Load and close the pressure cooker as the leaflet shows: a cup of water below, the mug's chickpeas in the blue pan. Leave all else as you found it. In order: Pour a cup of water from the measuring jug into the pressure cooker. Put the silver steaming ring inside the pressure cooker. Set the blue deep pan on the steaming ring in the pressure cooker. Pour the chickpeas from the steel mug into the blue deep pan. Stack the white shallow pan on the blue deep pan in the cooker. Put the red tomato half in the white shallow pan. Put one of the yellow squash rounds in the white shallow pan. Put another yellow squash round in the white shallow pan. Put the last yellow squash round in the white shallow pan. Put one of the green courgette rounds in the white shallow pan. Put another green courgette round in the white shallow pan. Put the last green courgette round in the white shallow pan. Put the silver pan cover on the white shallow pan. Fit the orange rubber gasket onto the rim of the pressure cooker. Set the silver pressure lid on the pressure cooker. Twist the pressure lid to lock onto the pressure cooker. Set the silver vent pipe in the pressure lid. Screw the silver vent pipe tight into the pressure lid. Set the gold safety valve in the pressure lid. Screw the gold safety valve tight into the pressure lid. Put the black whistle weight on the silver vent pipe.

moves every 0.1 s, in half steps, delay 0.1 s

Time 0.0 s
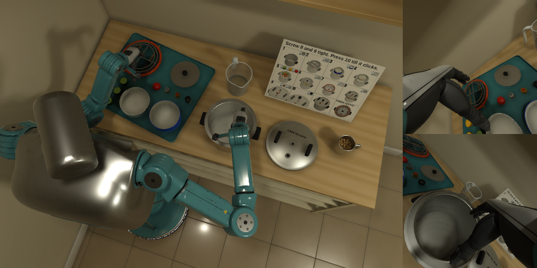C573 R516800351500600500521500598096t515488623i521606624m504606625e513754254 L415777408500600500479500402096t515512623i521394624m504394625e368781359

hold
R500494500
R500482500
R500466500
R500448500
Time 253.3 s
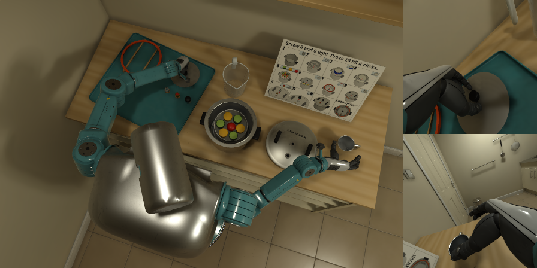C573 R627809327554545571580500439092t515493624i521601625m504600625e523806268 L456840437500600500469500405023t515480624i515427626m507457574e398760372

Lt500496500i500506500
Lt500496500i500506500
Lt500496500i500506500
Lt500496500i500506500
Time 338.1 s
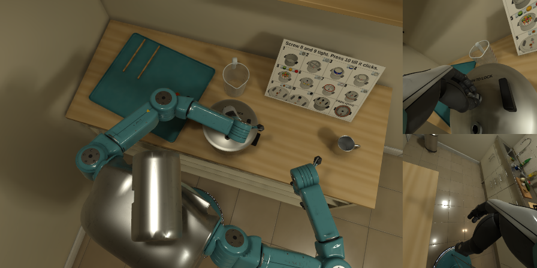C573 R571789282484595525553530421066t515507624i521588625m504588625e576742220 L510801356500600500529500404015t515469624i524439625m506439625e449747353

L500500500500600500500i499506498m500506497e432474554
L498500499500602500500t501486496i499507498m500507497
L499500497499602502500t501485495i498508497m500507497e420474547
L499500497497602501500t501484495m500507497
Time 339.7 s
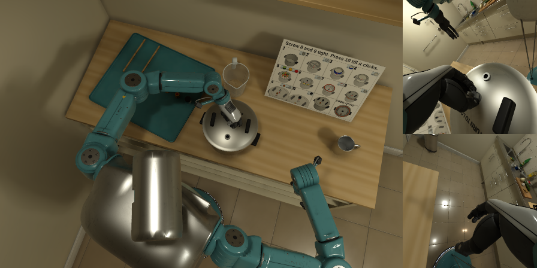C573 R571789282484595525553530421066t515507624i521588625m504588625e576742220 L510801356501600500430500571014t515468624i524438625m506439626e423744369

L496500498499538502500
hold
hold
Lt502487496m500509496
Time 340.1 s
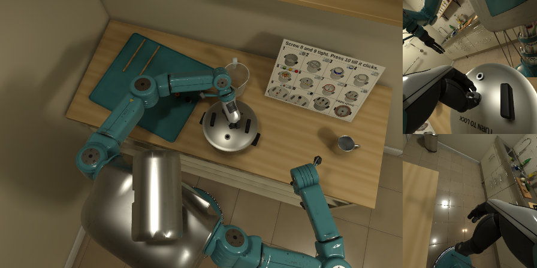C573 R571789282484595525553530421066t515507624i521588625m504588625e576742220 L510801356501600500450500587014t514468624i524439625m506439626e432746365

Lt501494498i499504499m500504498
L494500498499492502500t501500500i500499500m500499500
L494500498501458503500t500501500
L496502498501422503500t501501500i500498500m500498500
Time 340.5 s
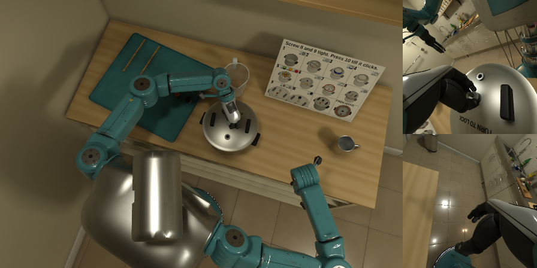C573 R571789282484595525553530421066t515507624i521588625m504588625e576742220 L510801356500600500446500584017t514470624i524438625m506438626e431746365

L496500498500410500500t501501500i500497500m500498500e432476528
L499500497498414499500t501503500i500496500m500498500
L501500498498418499500t500506500i500493500m500493499
L501500498498422499500t500505500i500495500m500493499e479472509
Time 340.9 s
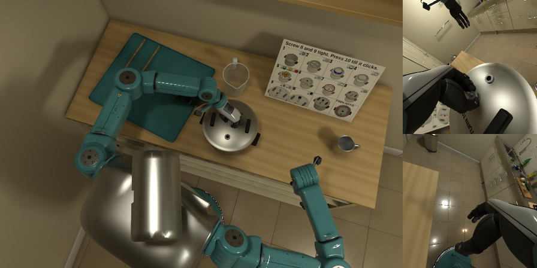C573 R571789282484595525553530421066t515507624i521588625m504588625e576742220 L509801355499600500407499538023t514472624i524435625m506434626e419741371

L501500498500426500500t501503500
L500500500500420500500t501501500m500499500
L503498499501412498500m500501500
L504498500501406498500m500502500
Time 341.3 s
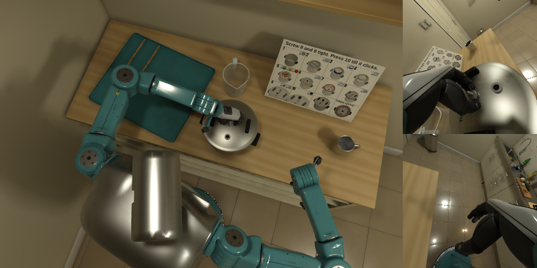C573 R571789282484595525553530421066t515507624i521588625m504588625e576742220 L509801355499600500402499482032t515476624i524431625m506428625e417738372

L504500502501400498500
L503500503500396500500
L502500501500396500500e577520467
L502500501500396500500
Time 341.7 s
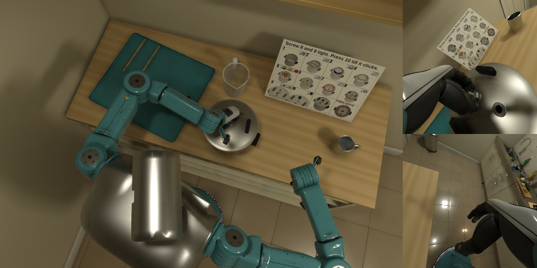C573 R571789282484595525553530421066t515507624i521588625m504588625e576742220 L510801355500600499438499421031t515476624i524430625m506430625e426743368

L502500501502396501500
L500502500502396501500e581514447
L498502499499396502500e577500445
L498500499499416502500e560490454
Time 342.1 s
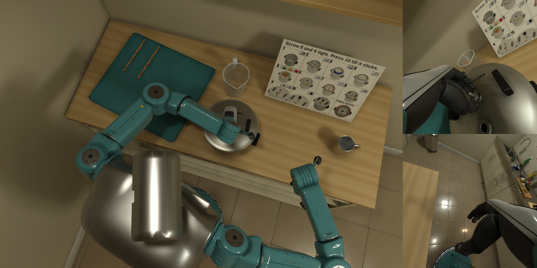C573 R571789282484595525553530421066t515507624i521588625m504588625e576742220 L510801356500600500509500400031t515476624i524430625m506430625e442747359

L501500498502456501500
L500500500502486501500
hold
hold
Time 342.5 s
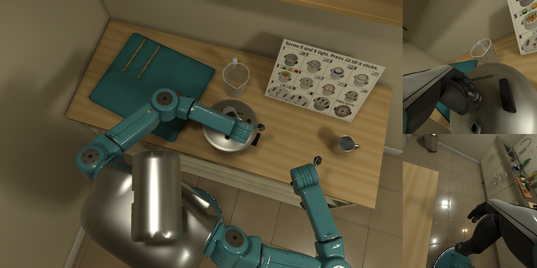C573 R571789282484595525553530421066t515507624i521588625m504588625e576742220 L510801356499600500538500408031t515476624i524430625m506430625e450746352

Lt500496500i500505500m500505500
hold
Lt500496500i500505500m500505500
Lt500496500i500505500m500505500
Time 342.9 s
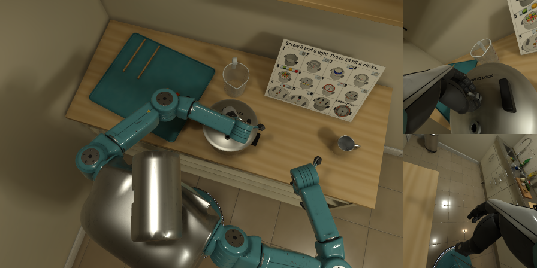C573 R571789282484595525553530421066t515507624i521588625m504588625e576742220 L510801356499600500538500407024t515473624i524435625m506434625e450746352

Lt500496500i500505500m500505500
Lt500496500i500506500m500505500
Lt500501500i500502500m500501500
Lt500495498i499504498m500502498
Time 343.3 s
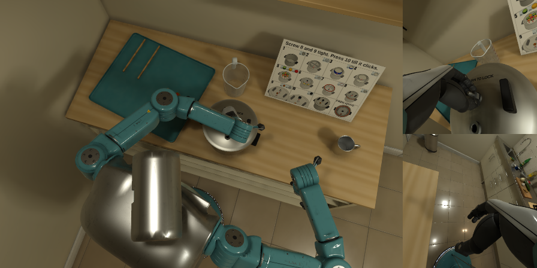C573 R571789282484595525553530421066t515507624i521588625m504588625e576742220 L510801356499600500538500407017t515470625i524438626m506439626e450746352

Lt501488496i499507497m500505497
Lt502483495i498509497m499507497
hold
Li498509497
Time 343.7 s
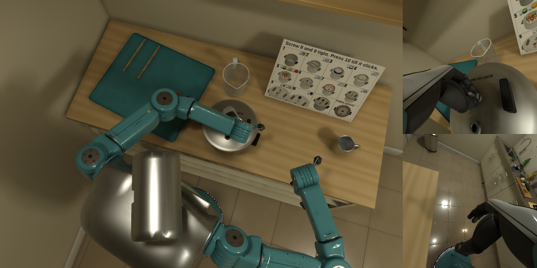C573 R571789282484595525553530421066t515507624i521588625m504588625e576742220 L510801356499600500538500407014t515468624i524438626m506440624e450746352

L500500500500520500500i498510497
L502500501500558500500
L500500500498590499500e442474552
L500500500498602499500
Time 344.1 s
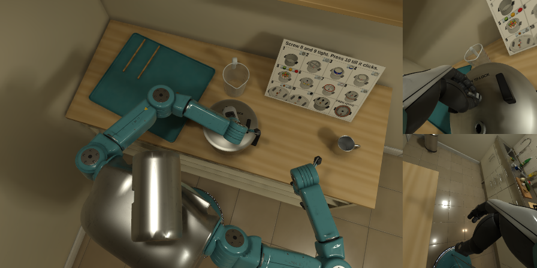C573 R571789282484595525553530421066t515507624i521588625m504588625e576742220 L510801356500600500502500400014t515468624i523438626m505441624e444743358

L501500498500602500500
L501500498500602500500e423476544
L499500497498604499500
L499500497497604501500
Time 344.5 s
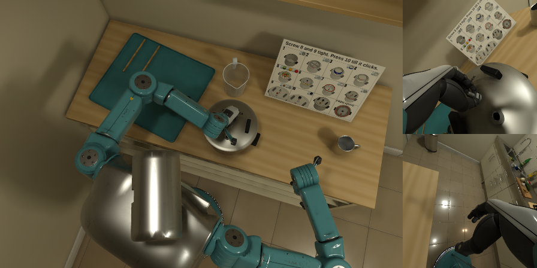C573 R571789282484595525553530421066t515507624i521588625m504588625e576742220 L510801356500600501440500420014t515468624i523438626m505441625e432739366

L500500496497602501500e439478522
L498502495497600501500
L498502495497594501500e477464508
L497500497498582499500
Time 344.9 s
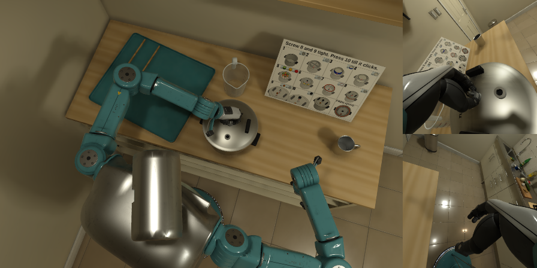C573 R571789282484595525553530421066t515507624i521588625m504588625e576742220 L509801356499600500402499481014t514467624i524438626m505440625e419735371

L497500497500572500500
L499500497499570502500
L500500496499572502500i499512496m501507497e514560493
L497500497497576501500
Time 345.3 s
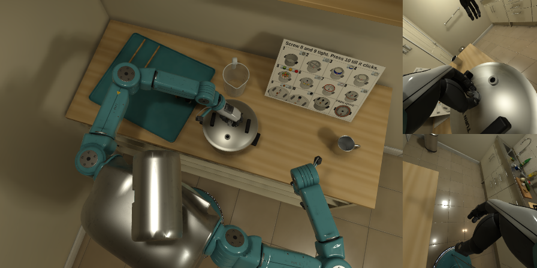C573 R571789282484595525553530421066t515507624i521588625m504588625e576742220 L510801356500600501408499540014t514467624i524438626m506440625e419737371

L497500497497584501500
L497502497498594504500
L495500496499576502500
L495500496497538501500
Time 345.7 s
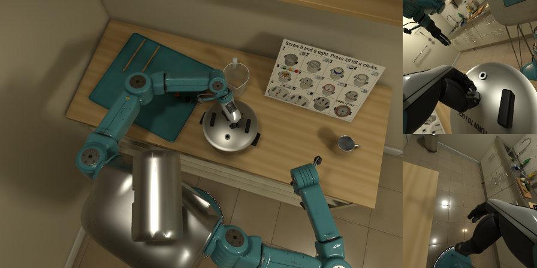C573 R571789281484595525553530421066t515507624i521588625m504588625e576742220 L510801356500600501442500582014t514467624i525439626m506440625e427744367

hold
hold
L498500499500500500500
hold
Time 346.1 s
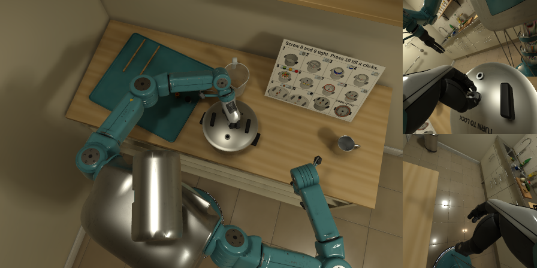C573 R571789282484595525553530421066t515507624i521588625m504588625e576742220 L510801356501600500450500587014t514467624i525439626m506440625e431745365

hold
hold
hold
L500500500500500500500t505486496i497511496m499506498
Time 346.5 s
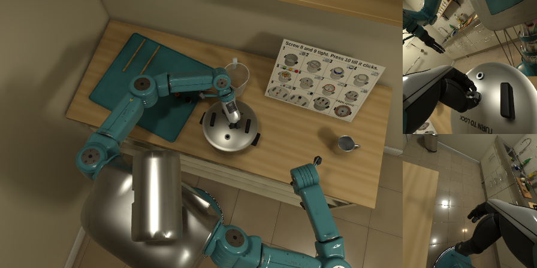C573 R571789282484595525553530421066t515507624i521588625m504588625e576742220 L510801356502600500450501587013t514467624i525439626m507440625e431745365

hold
hold
hold
Lt503490497i499507498m500503499
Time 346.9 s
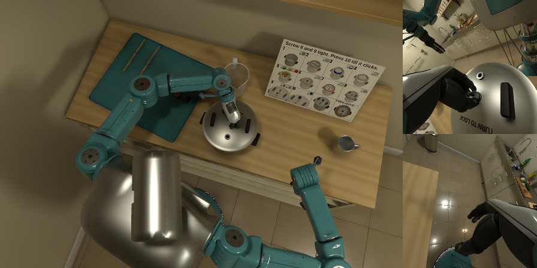C573 R571789281484595525553530421066t515507624i521588625m504588625e576742220 L510801356502600500450501587013t515468624i524439626m506441625e431745365

L496500498498500504500t500498500i500502500m500501500
L494500498t500501500i500499500m500499500
L496500498500500504500t500501500i500499500m500499500
Lt501502500i500498500m500498500
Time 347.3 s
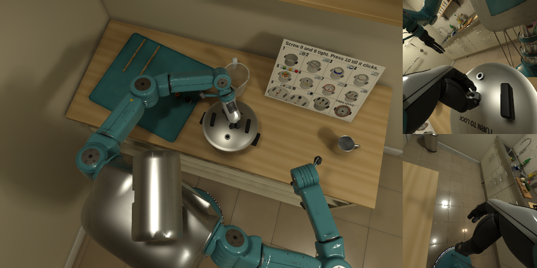C573 R571789282484595525553530421066t515507624i521588625m504588625e576742220 L510801356501600500450500587016t514469624i524437626m506439625e432745365

L496500498t501502500i500498500m500497500
Lt501507500i500493500m500492500
Lm501491500
Lt500504500m501492499
